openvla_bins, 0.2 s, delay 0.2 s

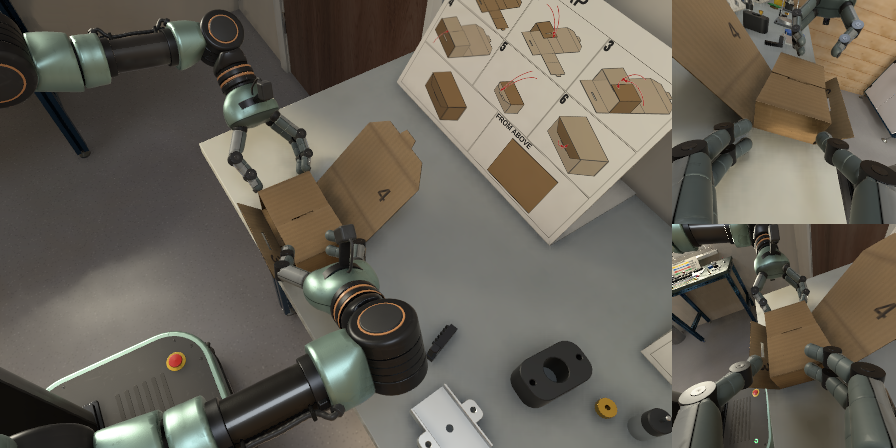R -33 34 700, -36 -36 86, 93 -17 32, 45, tips 0 -32 146, 12 30 147, -12 30 146. L -92 -83 829, 41 91 5, -80 39 -46, 70, tips 0 44 146, 12 -43 147, -12 -43 147. Base. Camera 1500, -1 -52 -85

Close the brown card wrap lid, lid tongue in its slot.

128 128 128 131 129 122 91 128 128 128 128 128 128 128 128 128 128 128 129 129 133 128 142 128 128 128 128 128 128 128 128 128 128 128 128
